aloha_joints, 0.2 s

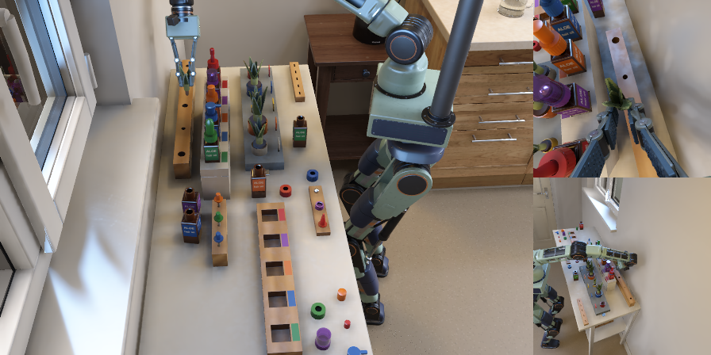R joints 14 60 26 52 9 80 -108, 649 102 167, -15 51 -85, 96 30 0, 16. Torso joints 404. Base. Camera 106 1361 1067, 16 -70 -69, -97 -23 0
[0.253, 1.046, 0.454, 0.912, 0.149, 1.396, -1.891, 0.12, 0.404, 0.000, 0.000, 0.000]

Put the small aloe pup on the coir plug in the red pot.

[0.316, 1.068, 0.446, 0.834, 0.135, 1.490, -1.947, 0.10, 0.404, 0.000, 0.000, 0.000]
